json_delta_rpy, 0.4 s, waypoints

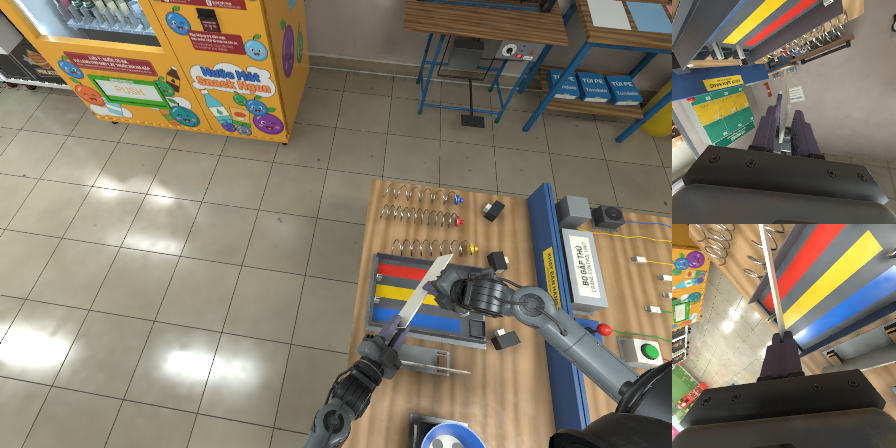R 292 -361 201, 45 11 -89, -86 -24 -46, 3. L 252 -234 208, 37 -90 -21, 85 24 46, 24. Base. Camera 214 -30 1044, 39 -22 -90, -49 -87 0

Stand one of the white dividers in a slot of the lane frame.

{"right": {"position": {"x": -0.1, "y": 0.0, "z": 0.4}, "grip": 0.00}, "left": {"position": {"x": -9.6, "y": 65.9, "z": 17.1}, "rotation": {"roll": 4.1, "pitch": 1.0, "yaw": 2.3}}}
